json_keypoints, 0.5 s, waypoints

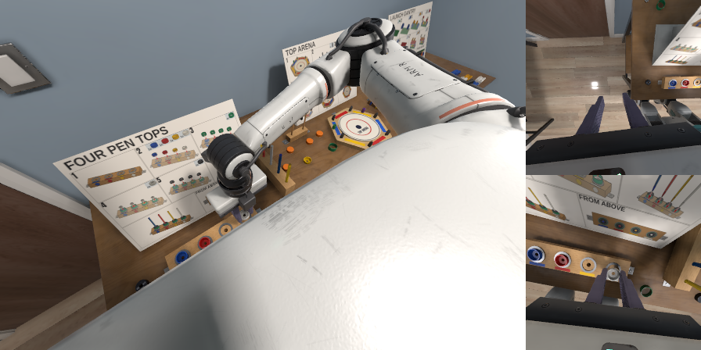R 316 -102 70, 0 0 -100, 7 -100 0, 29. L 340 411 309, 0 0 -100, 11 -99 0, 44. Base. Head -34 57. Camera 128 -40 559, 46 -31 -83, -57 -82 0
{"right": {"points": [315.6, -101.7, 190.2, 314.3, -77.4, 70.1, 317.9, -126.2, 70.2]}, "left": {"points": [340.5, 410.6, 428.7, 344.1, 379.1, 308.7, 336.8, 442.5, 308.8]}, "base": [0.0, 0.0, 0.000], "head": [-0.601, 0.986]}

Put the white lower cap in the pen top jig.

{"right": {"points": [315.4, -102.0, 183.0, 315.3, -91.7, 63.0, 316.8, -111.6, 63.0]}, "left": {"points": [340.5, 410.5, 428.8, 344.1, 378.9, 308.7, 336.8, 442.4, 308.8]}, "head": [-0.599, 0.986]}
